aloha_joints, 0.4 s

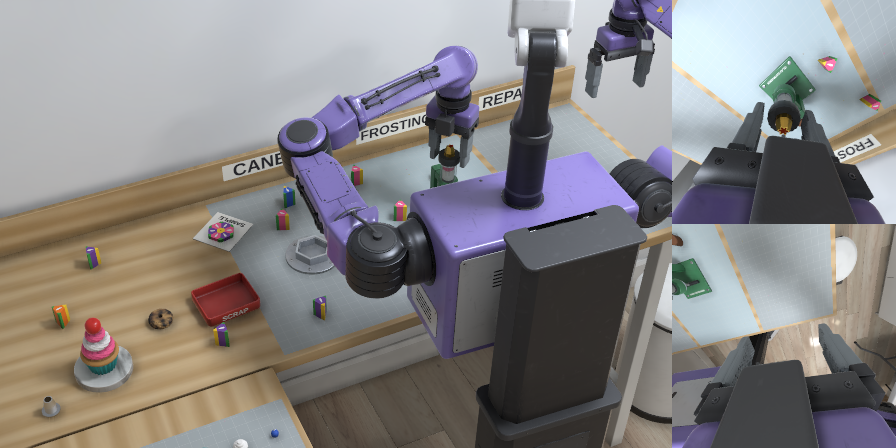R joints 169 78 52 117 49 164 148, 334 -349 307, 0 0 -100, 0 -100 0, 94. L joints 96 11 99 93 -40 -124 -101, 427 -50 150, 0 0 -100, 74 67 0, 55. Torso joints 650. Base. Camera -1050 679 1377, 72 -24 -65, -33 -94 -2
[1.670, 0.193, 1.729, 1.625, -0.705, -2.164, -1.770, 0.58, 2.950, 1.356, 0.901, 2.043, 0.851, 2.854, 2.590, 1.00, 0.650, 0.000, 0.000, 0.000]

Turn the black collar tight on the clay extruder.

[1.865, 0.206, 1.532, 1.626, -0.662, -1.918, -0.949, 0.58, 2.950, 1.356, 0.902, 2.043, 0.851, 2.853, 2.591, 1.00, 0.650, 0.000, 0.000, 0.000]
